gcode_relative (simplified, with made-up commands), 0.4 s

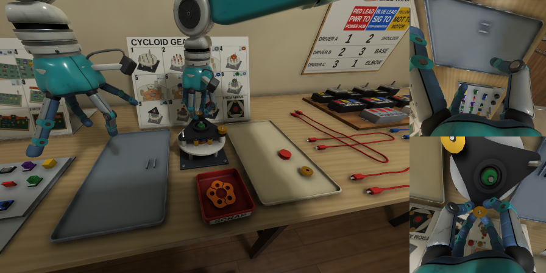R 517 -62 94, 2 0 -100, 54 84 1, 19, tips 0 -17 124, 22 0 124, 0 15 123, -11 0 121. L 429 156 131, 0 1 -100, -57 -82 -1, 62, tips 0 37 123, 96 0 108, 0 -38 123, -95 0 110. Base. Head -10 38. Camera 163 -15 286, 77 -14 -62, -18 -98 0

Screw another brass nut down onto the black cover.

T1 G91 G1 X-0.6 Y0.1 Z0.1 A0.6 B0.3 C-48.0 S2.5
T1 M100 (index) -1.7 -1.0 -1.5
T1 M100 (middle) 0.0 -0.2 -1.0
T1 M100 (ring) -2.4 0.0 1.7
T2 G91 G1 X0.0 Y0.0 Z0.0 A0.0 B0.0 C0.0 S61.6
